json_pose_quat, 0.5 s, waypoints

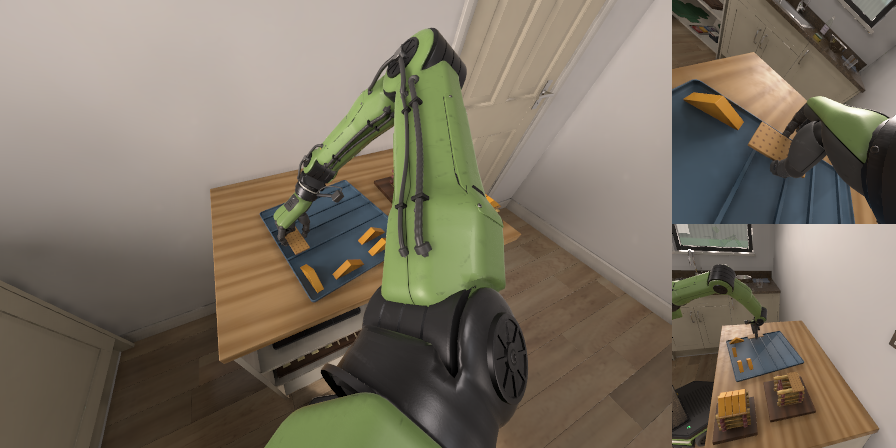R 449 -320 42, 1 0 -100, 33 94 0, 26, tips 15 18 125, 15 74 126, 6 44 67, -10 41 59. Base. Head -52 46. Camera 99 -64 537, 43 -55 -72, -79 -61 0
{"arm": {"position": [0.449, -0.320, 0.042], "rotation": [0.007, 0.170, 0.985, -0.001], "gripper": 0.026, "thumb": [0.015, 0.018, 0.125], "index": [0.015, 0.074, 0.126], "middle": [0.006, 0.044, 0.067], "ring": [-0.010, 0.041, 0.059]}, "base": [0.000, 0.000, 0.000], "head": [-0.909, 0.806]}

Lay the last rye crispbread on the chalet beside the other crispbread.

{"arm": {"position": [0.449, -0.320, 0.172], "gripper": 0.012, "thumb": [0.015, 0.024, 0.124], "index": [0.016, 0.068, 0.125]}}
